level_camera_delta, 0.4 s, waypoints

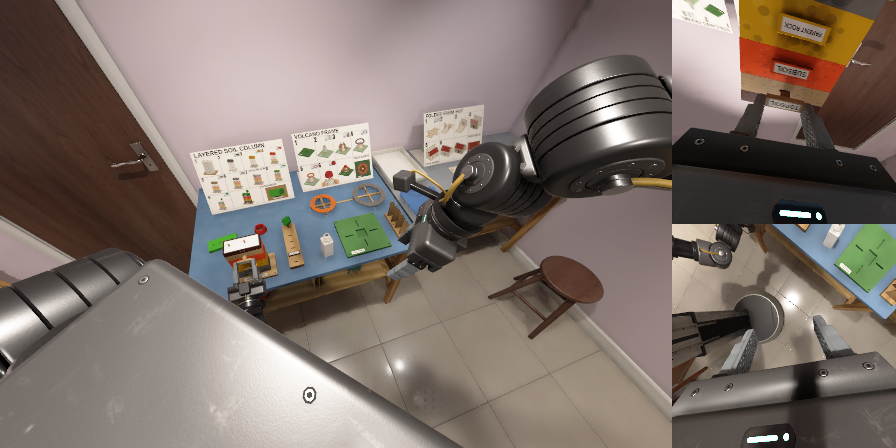R 120 357 224, -30 94 13, 39 0 92, 74. L -316 683 393, -29 -21 94, -96 0 -29, 48. Base. Head 28 50. Camera 840, 0 77 64, 100 0 0

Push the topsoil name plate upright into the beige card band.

R500500500500500501500 L493500524500500500499 B500500499
